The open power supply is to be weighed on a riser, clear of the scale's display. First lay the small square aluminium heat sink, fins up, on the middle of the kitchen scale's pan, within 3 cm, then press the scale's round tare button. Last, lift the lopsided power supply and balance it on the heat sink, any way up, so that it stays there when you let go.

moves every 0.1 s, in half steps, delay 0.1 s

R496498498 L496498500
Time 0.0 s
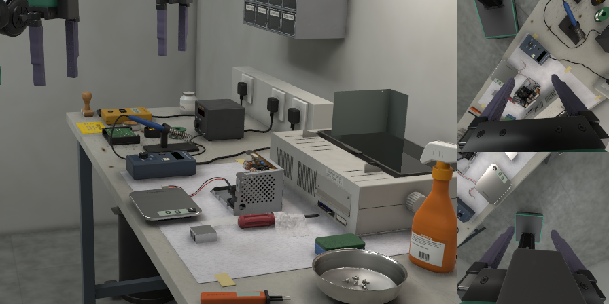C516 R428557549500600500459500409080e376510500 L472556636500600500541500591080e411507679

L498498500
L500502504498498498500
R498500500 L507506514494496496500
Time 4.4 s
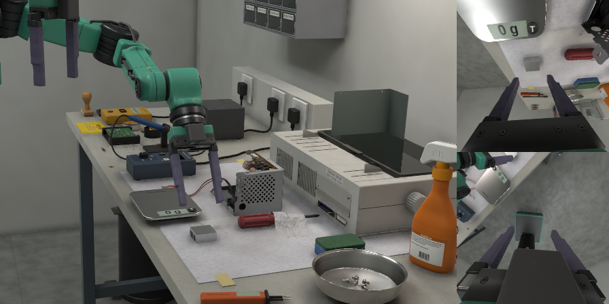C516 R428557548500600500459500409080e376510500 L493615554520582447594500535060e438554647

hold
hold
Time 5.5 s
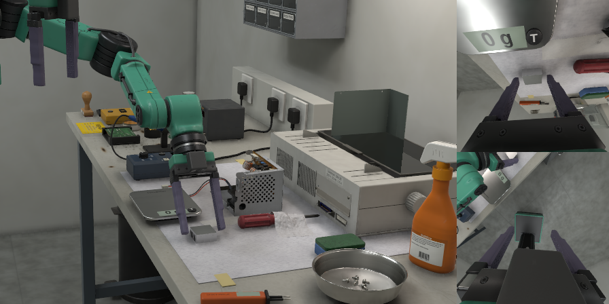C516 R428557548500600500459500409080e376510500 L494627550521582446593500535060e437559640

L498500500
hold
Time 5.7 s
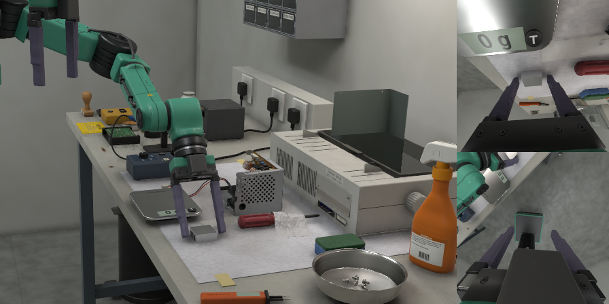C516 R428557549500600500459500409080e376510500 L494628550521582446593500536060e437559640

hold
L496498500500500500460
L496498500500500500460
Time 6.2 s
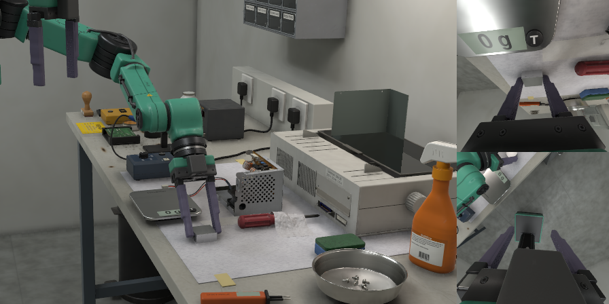C516 R428557548500600500459500409080e376510500 L494628550521582446593500536039e437559640

R496498498 L498498500500500500490
R489498485 L496492502504502500490
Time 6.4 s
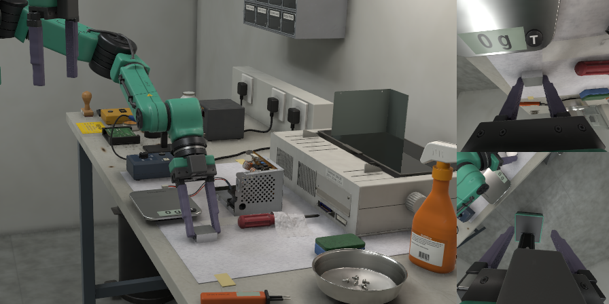C516 R428557549500600500459500409080e376510500 L494628550521582446593500536039e437559640

R478500468 L496486504510504499500
R466500446 L494476504520506499500
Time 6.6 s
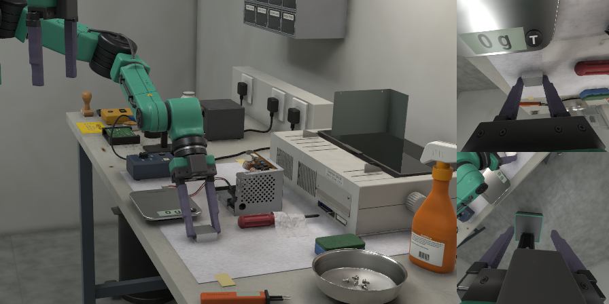C516 R428557547500600500459500409080e375510499 L494628550520582447594499535039e437559640

R455498431 L490470507528510498500
R450498423 L489468513532512498500
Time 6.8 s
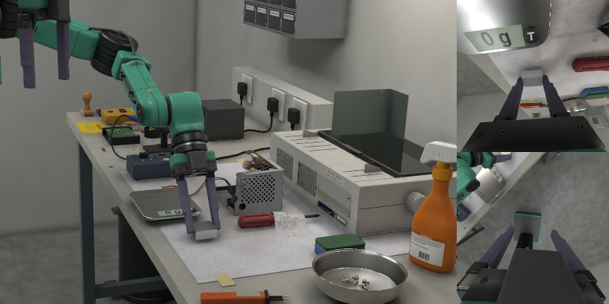C516 R425557542500600500459500409080e370511495 L493626551520586452594497533039e438557638

R450498425 L485468519534514499500
R452498427 L484470525536514499500
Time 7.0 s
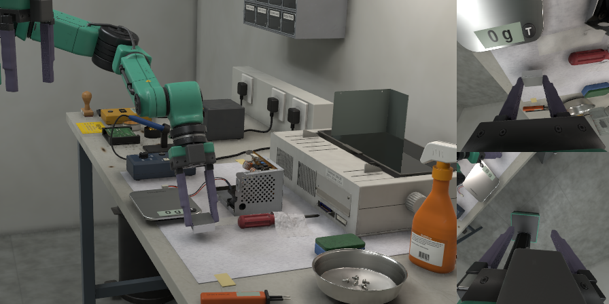C516 R419557534501600501459501409080e363513490 L492622552518590462596492528039e439554636

R455498431e436516475 L480474530536512499500
R462498443 L479478536534512499500
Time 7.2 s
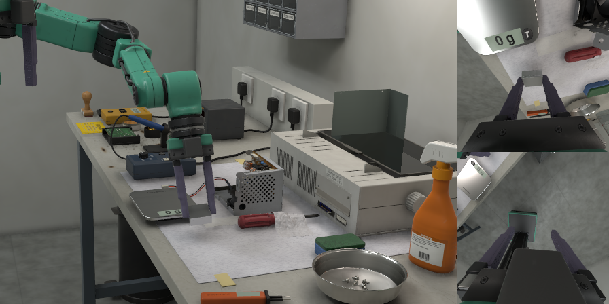C516 R414557526501600501459501409080e356516487 L491619555517595473597489522039e440551633

R473498460 L477480538534514499500e504476478
R486498479 L477484540534512499500e503476480
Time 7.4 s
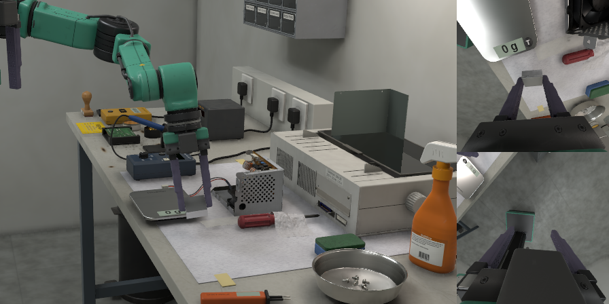C516 R410557519501600501459501409080e350517484 L489617558516597485598486516039e441549631

L475486544534512499500
L475490546534512499500
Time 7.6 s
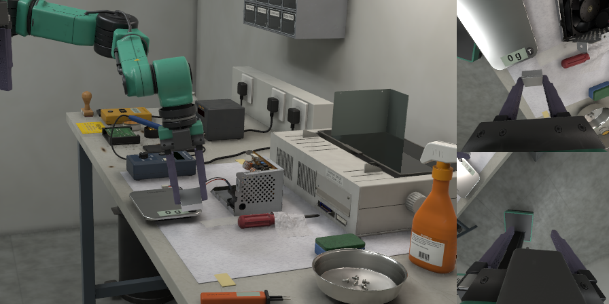C516 R409557516500600501459501409080e347518484 L486615562516599496598484509039e441546629

R498498504 L475490546534514499500
L471494544536514499500
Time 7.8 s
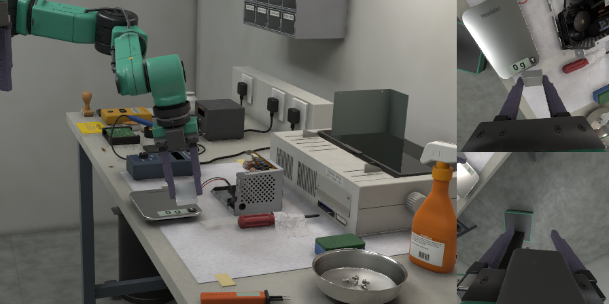C516 R409557516500600500459500409080e348518484 L484614567517598508599483502039e441544629

L471496544536512499500
L473498542534512499500
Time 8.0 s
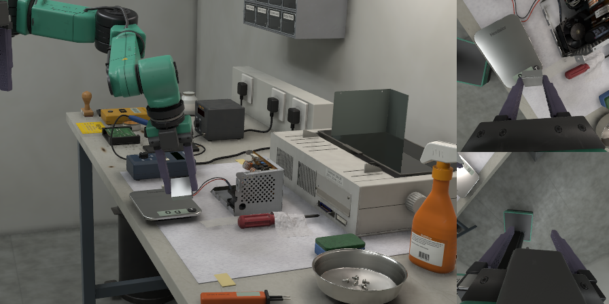C516 R409557516500600500459500409080e348518484 L481614572518596520598483495039e441544628

L475500544534512499500
L475502542534512499500
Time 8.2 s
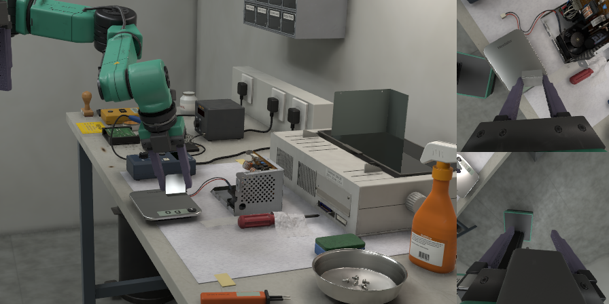C516 R408557516500600500459500409080e348518484 L478613576519593531598484488039e441543626

L477504540534514499500
L479506536534514499500
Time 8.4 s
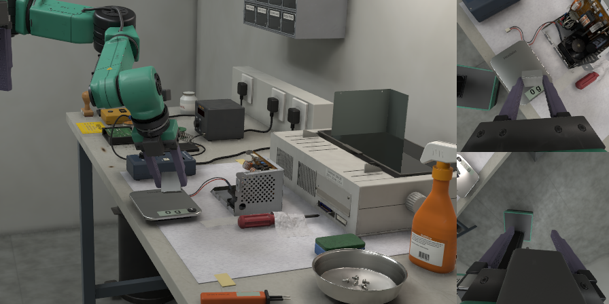C516 R409557516500600500459500409080e348518484 L476614580521588542597486481039e441544625

L480506532534512499500e494504468
L482508527534512499500e491500463
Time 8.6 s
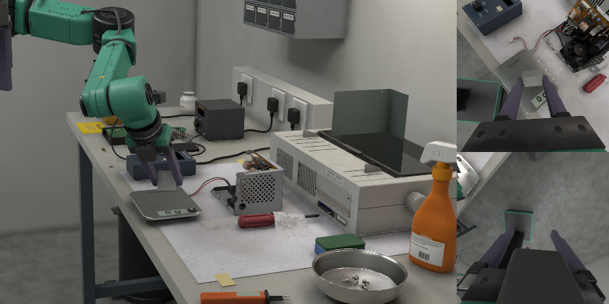C516 R409557516500600500459500409080e348518484 L473615585524580554596489473039e440544621

L486510525534512497500e489500459
L490512521534512497500e485508455
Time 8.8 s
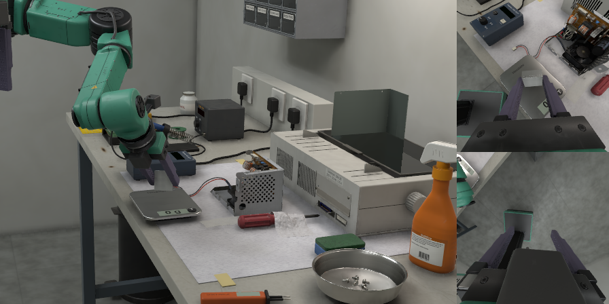C516 R409557516500600500459500409080e348518484 L472615587527575561595492469039e439544619

L493510515530512500500
L495508508522510500500
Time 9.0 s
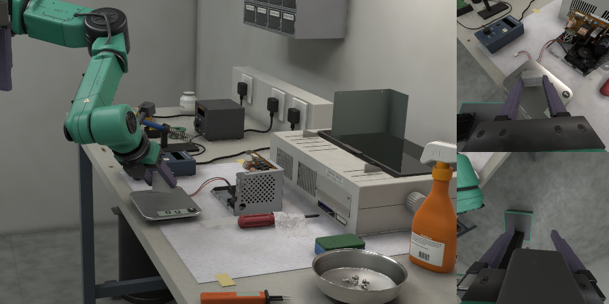C516 R409557516500600500459500409080e348518484 L471617589530566569593495464039e438545614

L496504504514506499500
hold
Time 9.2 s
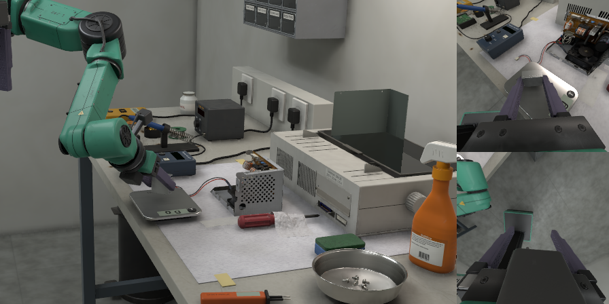C516 R409557516500600500459500409080e348518484 L470618590533560573592499460039e436547611

L498500502
hold
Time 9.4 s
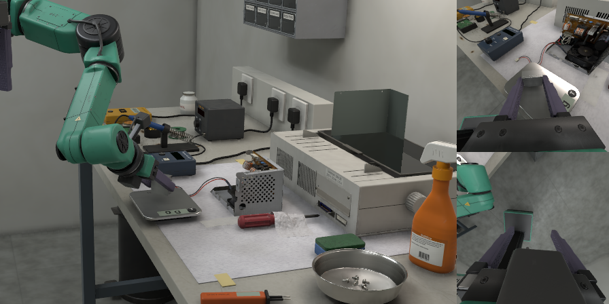C516 R409557516500600500459500409080e348518484 L470618590534557575591500459039e436548610

L498500502500500500500
L498498502
hold
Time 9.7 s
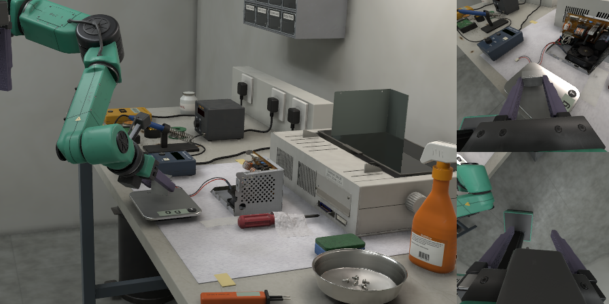C516 R409557516500600500459500409080e348518484 L470618590534558575591500459039e436548610

hold
L500498504
R498496504
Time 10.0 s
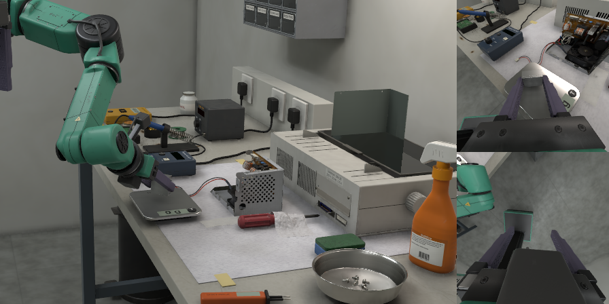C516 R409557516500600500459500409080e348518484 L470618590534557575591500459039e436548610

hold
hold
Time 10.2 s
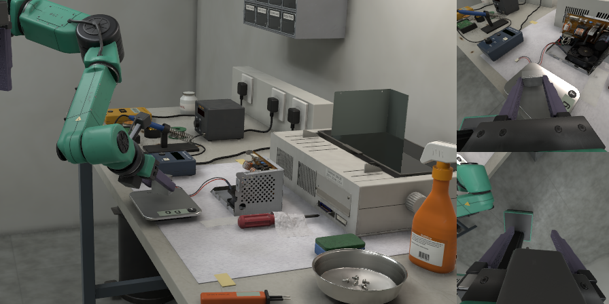C516 R409557516500600500459500409080e348518484 L470618590534557575591500459039e436548610

hold
L498502502
L498506504
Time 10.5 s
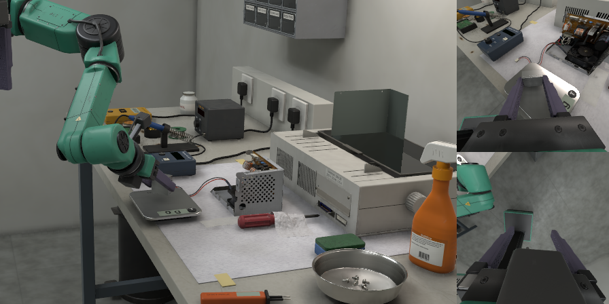C516 R409557516500600500459500409080e348518484 L470618590534557575591500459039e436548610

L498510504
L498512502
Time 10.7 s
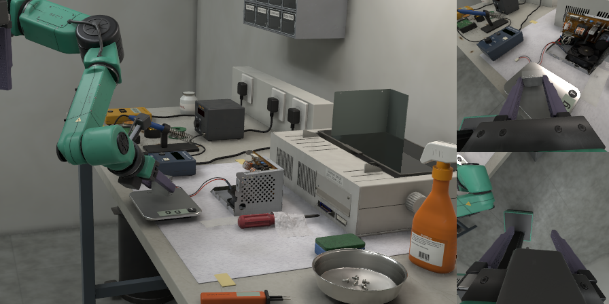C516 R409557516500600500459500409080e348518484 L470619591534557575591500459039e436548610

L498510502
L498508502
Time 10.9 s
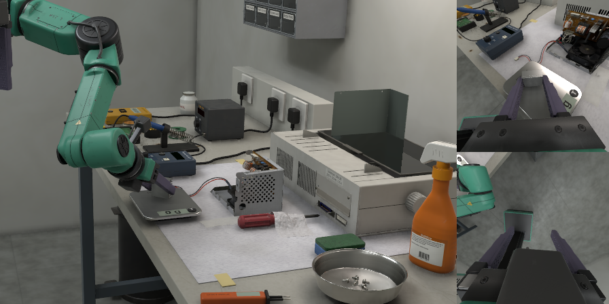C516 R409557516500600500459500409080e348518484 L470621591534557575591500459039e435550609

hold
hold
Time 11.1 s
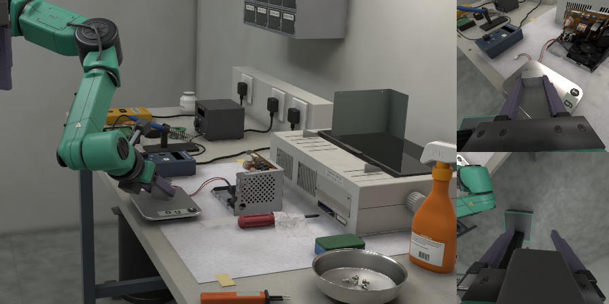C516 R409557516500600500459500409080e348518484 L470621591534557575591500459039e435550609

R498500502
hold
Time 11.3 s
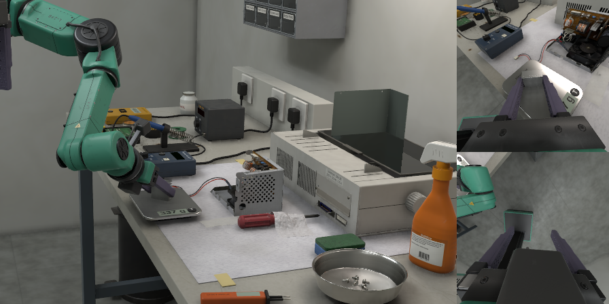C516 R408557516500600500459500409080e348518484 L470621591534557575591500459039e435550609

L500502502500500500521
hold
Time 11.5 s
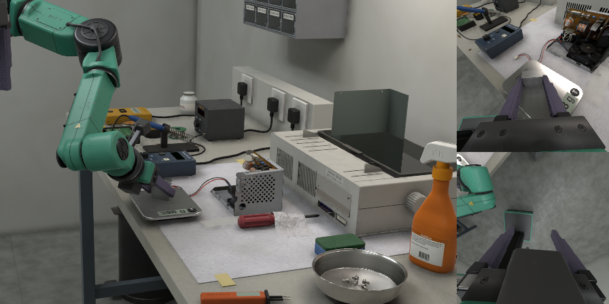C516 R408557516500600500459500409080e347518484 L470621591534557575591500459039e435550609

hold
hold
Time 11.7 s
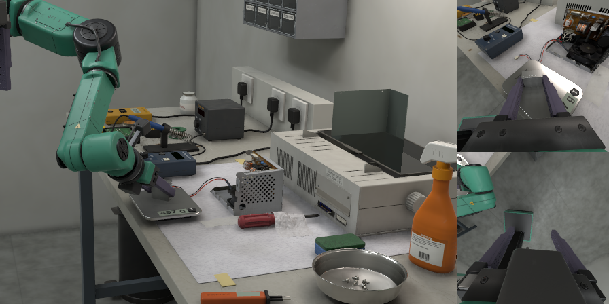C516 R408557516500600500459500409080e347518484 L470621591534557575591500459041e435550609

L498498502498500500500
L498496502494500502500
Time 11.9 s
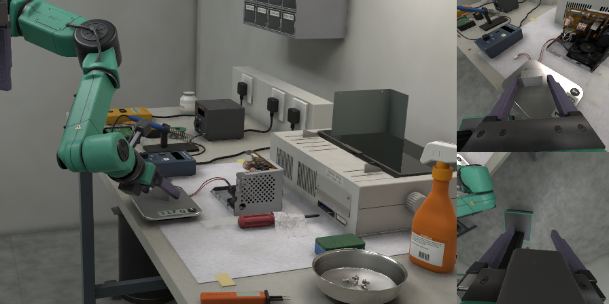C516 R409557516500600500459500409080e347518484 L470622591534557575591500459060e435550609

L498496502488500505500
L498498504479500510500
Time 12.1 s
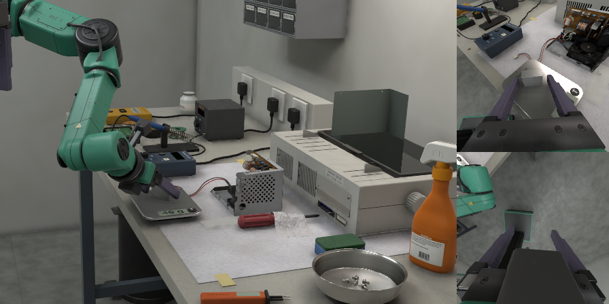C516 R408557516500600500459500409080e347518484 L470622590533559574591500459060e435550610

L498498504471500512500
L500498502469500514500
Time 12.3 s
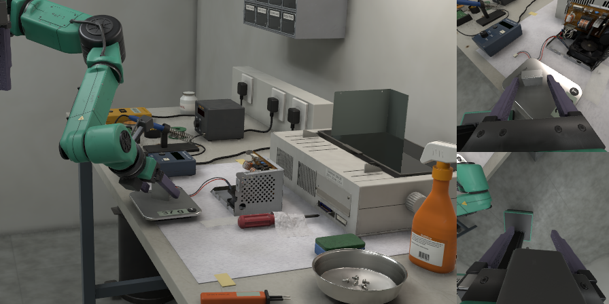C516 R408557516500600500459500409080e347518484 L470622591531565569591500459060e437548614

L500498502469500514500
L498498502467500514500
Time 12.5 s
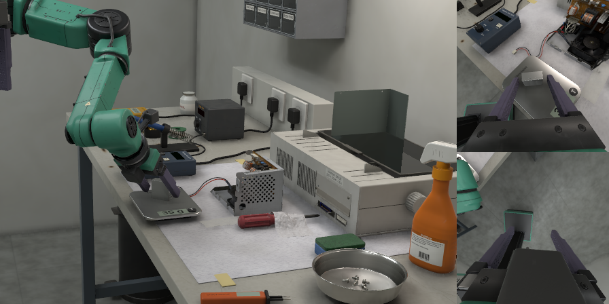C516 R408557516500600500459500409080e347518484 L470622591528574561591500459060e440545620

R498498502 L498498502467500514500
L498496502467498516500e504486560
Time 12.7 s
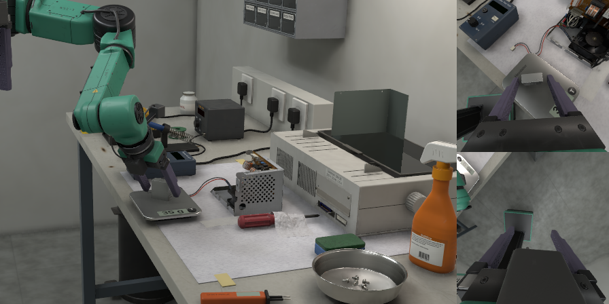C516 R408557516500600500459500409080e347518484 L470621591524582552591500459060e441543627

L498498502467498516500
L498498502467500514500
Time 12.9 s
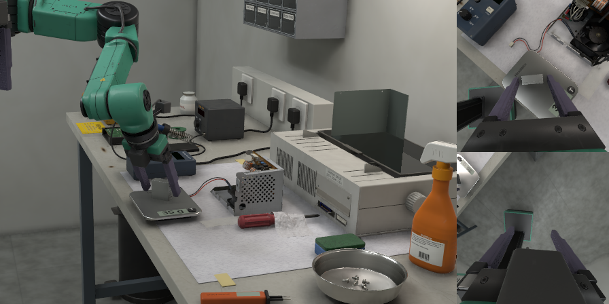C516 R408557516500600500459500409080e347518484 L470621591519589541591500459060e442542634

L498498500467500514500
L498498500469500514500
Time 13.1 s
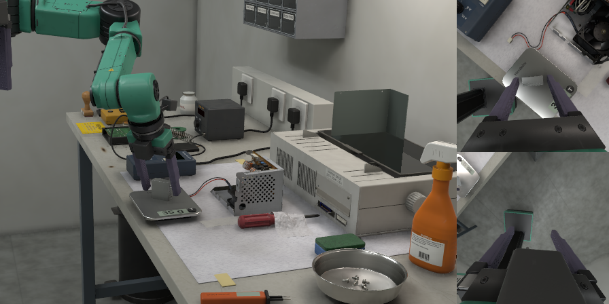C516 R408557516500600500459500409080e348518484 L470621591514594530591500459060e441541641

L498498502469500514500
L498500502467500514500
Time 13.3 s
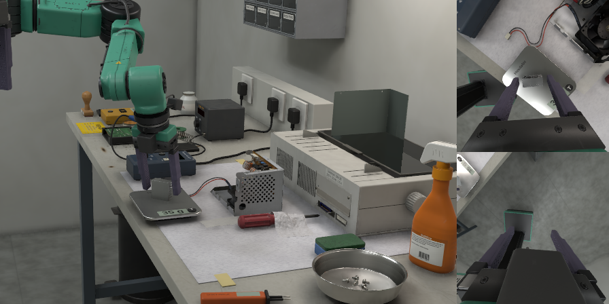C516 R408557516500600500459500409080e348518484 L470621591509598518591500459060e440541647

L498500502467500514500
L498498502467500514500
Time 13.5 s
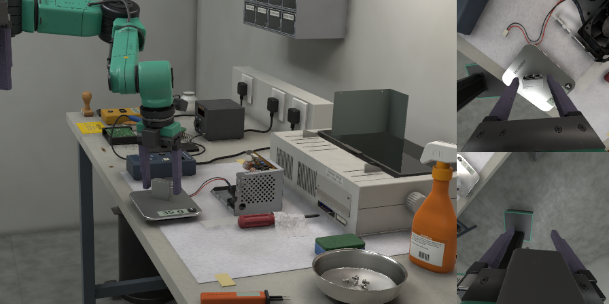C516 R408557516500600500459500409080e348518484 L470621591503600506591500459060e438541653

L498498500467500516500e485496537
L498500500467500516500
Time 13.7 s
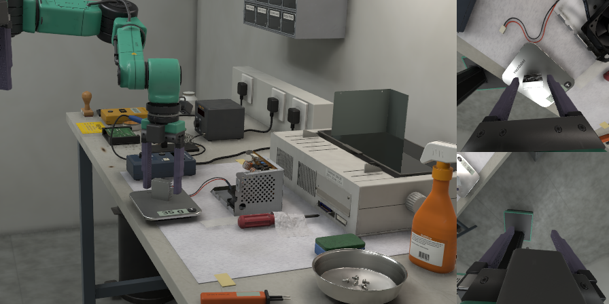C516 R408557516500600500459500409080e348518484 L470621591498600494591500459060e437542658

L500498500469500514500
L498500500469500514500
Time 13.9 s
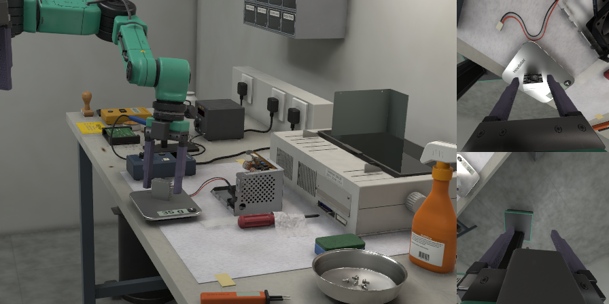C516 R408557516500600500459500409080e348518484 L470621591492598482591500459060e435542661

L498500500467500514500
L498500502467500514500
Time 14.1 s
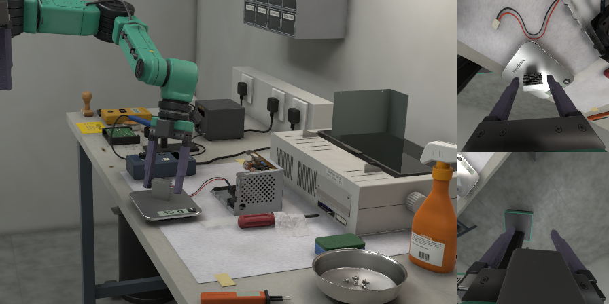C516 R408557516500600500459500409080e348518484 L470621591487595470591500459060e433543664

L498498502469500512500
L498498500477500510500
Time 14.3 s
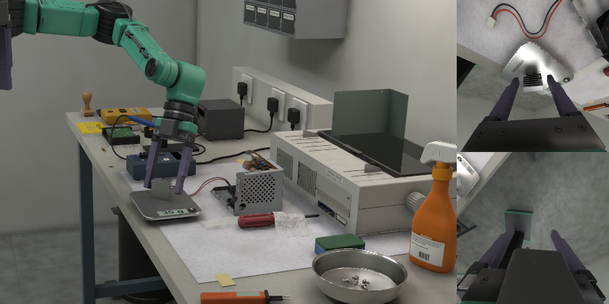C516 R408557516500600500459500409080e348518484 L470621591481589459591500459060e432544666

L498498500484500507500
L498498500492500505500
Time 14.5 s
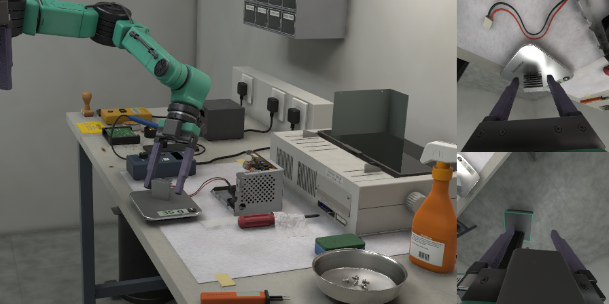C516 R409557516500600500459500409080e348518484 L470621591478584451591500459060e431545667

L498498500
hold
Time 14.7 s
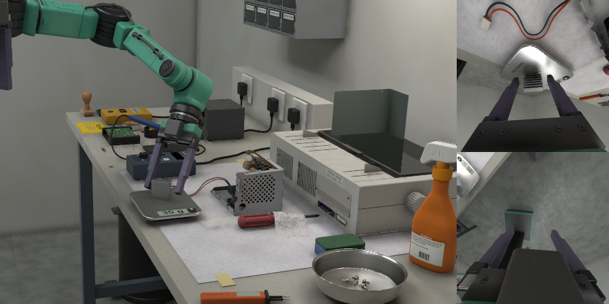C516 R409557516500600500459500409080e348518484 L471621591477582448591500459060e431546668

hold
hold
hold
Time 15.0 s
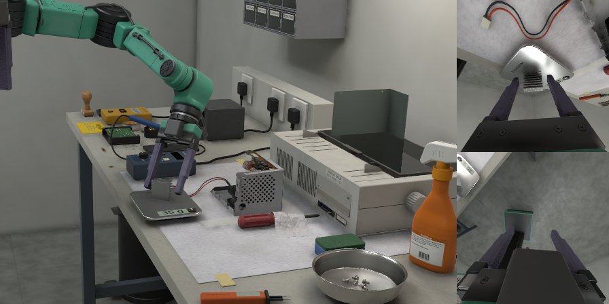C516 R408557516500600500459500409080e348518484 L470621591476582448591500459060e431546667

hold
L498500498
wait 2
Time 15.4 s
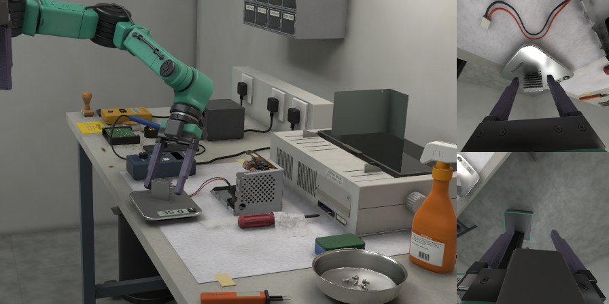C516 R409557516500600500459500409080e348518484 L470621591476582448591500459060e431546667

hold
L498498500500500500460
L498498500500500500460
L498498500500500500460
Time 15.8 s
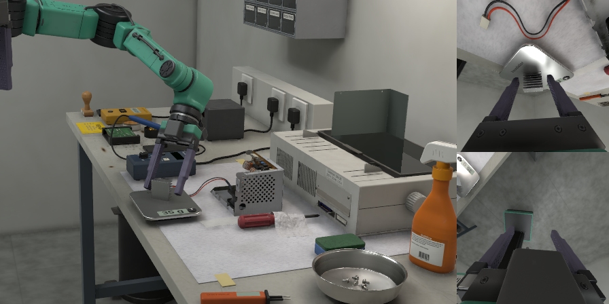C516 R408557516500600500459500409080e348518484 L470622590476582448591500459060e431546667

hold
L498498500500500498490
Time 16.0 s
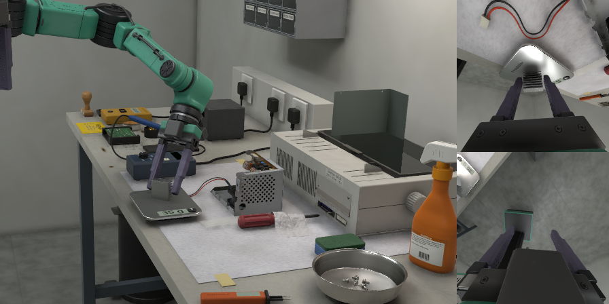C516 R408557516500600500459500409080e348518484 L470622590476582448591500459039e431546667

L498498500500500498490
L498496502502500498490
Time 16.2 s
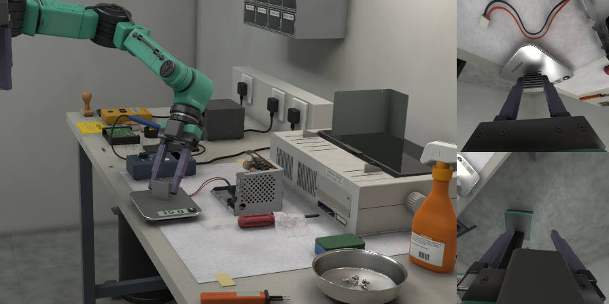C516 R409557516500600500459500409080e348518484 L470622590477582448591500459039e431546667

L498494502508500495500
L498492500517502491500
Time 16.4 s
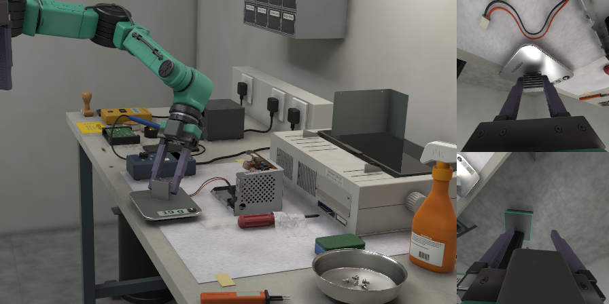C516 R409557516500600500459500409080e348518484 L470621591477583448591500459039e431545668

L498492500525504484500
L498492500531506480500
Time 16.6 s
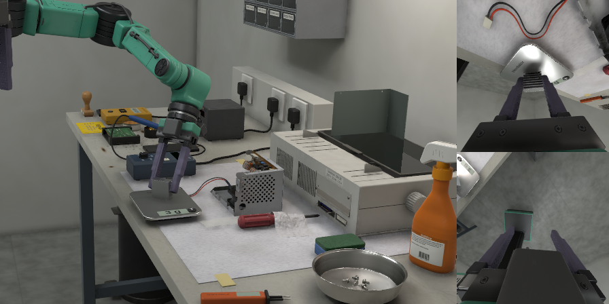C516 R409557516500600500459500409080e348518484 L470621591480586453591499459039e431545667

L498492500533504480500
L500494502533504480500e516484475
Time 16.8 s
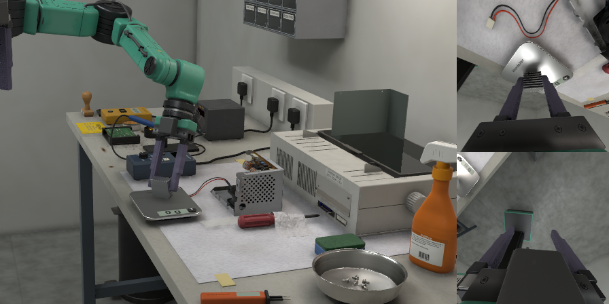C516 R408557516500600500459500409080e348518484 L470620591487593467590497456039e433543666

L500494502533506480500
L500494502533506480500
